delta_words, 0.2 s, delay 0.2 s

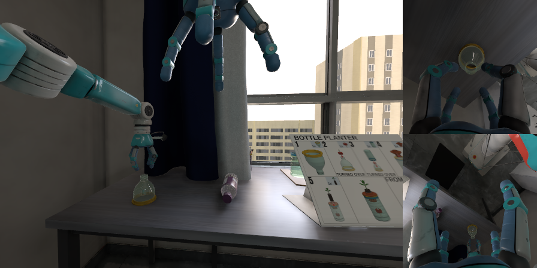R 18 -85 187, 0 100 0, -98 0 22, 126, tips 0 -73 123, 72 0 123, 0 72 123, -72 0 123. L -234 138 536, 0 100 4, 98 1 -22, 58, tips 0 36 123, 35 0 123, 0 -35 123, -35 0 123. Base. Head 13 1. Camera 280, 0 3 100, 100 0 0

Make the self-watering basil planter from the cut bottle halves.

R right 0 tipaway 0 L down 3 tipaway 0 close 1t500498500i498500500m500502500r502500500
